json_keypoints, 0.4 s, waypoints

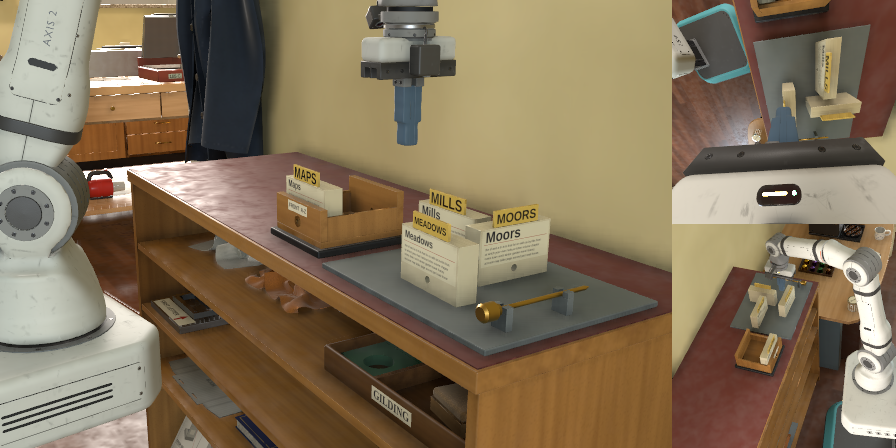R 450 -238 198, 1 0 -100, 98 -19 1, 0. Base. Camera -256 -933 354, 62 74 -27, 76 -65 0
{"arm": {"points": [449.6, -237.9, 318.2, 440.4, -236.5, 198.1, 460.1, -240.4, 198.3]}, "base": [0.0, 0.0, 0.000]}

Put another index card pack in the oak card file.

{"arm": {"points": [447.4, -246.9, 308.7, 431.0, -243.8, 188.6, 465.3, -250.6, 188.9]}}
